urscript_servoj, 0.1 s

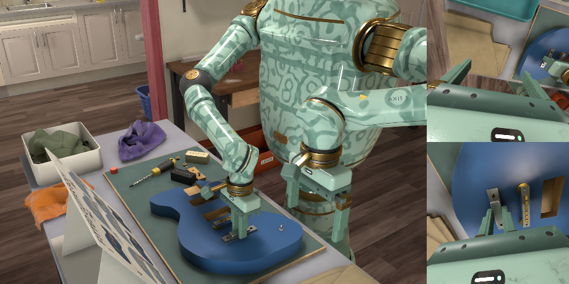R joints 69 -9 -105 73 -138 87 -116, 356 105 68, 2 0 -100, 0 -100 0, 19. L joints 114 77 -120 125 116 -94 75, 353 352 264, 0 -1 -100, -1 -100 1, 110. Torso joints 408. Base. Camera 819 800 733, -44 -78 -44, -86 51 -3
servoj([1.1979, -0.1506, -1.8372, 1.2737, -2.4096, 1.5109, -2.0308]) # right
rq_move(212) # right
servoj([1.9917, 1.3452, -2.0885, 2.1834, 2.0327, -1.6485, 1.3071]) # left
rq_move(0) # left
set_torso([0.408])
set_base([0.000, 0.000, 0.0000])

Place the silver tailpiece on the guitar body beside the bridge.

servoj([1.1908, -0.1454, -1.8369, 1.2696, -2.4016, 1.5079, -2.0366]) # right
rq_move(254) # right
servoj([1.9922, 1.3444, -2.0882, 2.1822, 2.0338, -1.6489, 1.3068]) # left
set_base([0.000, 0.000, -0.0006])
